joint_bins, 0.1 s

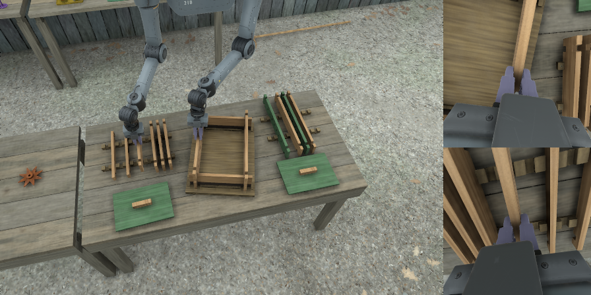R joints 0 -1 28 82 7 -81 -35, 375 -426 97, 0 0 -100, 0 -100 0, 14. L joints 19 -9 -54 66 7 -69 33, 461 -122 166, 33 -9 -94, -27 -96 0, 14. Torso joints 610. Base. Camera 1382 -213 1390, -56 13 -82, 22 98 0

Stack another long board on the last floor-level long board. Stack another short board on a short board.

128 128 128 128 128 128 128 0 129 128 127 125 124 131 133 0 128 128 128 128
